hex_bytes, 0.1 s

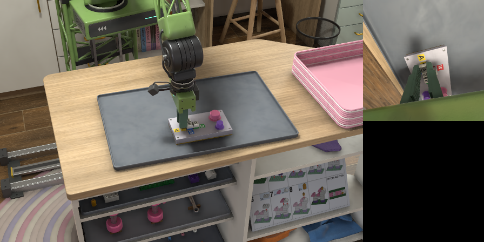R -1 961 1173, 0 100 0, -25 0 97, 16. Base. Camera 1004, 0 63 78, 100 0 0

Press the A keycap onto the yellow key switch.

80080182A800800800FFF800800800
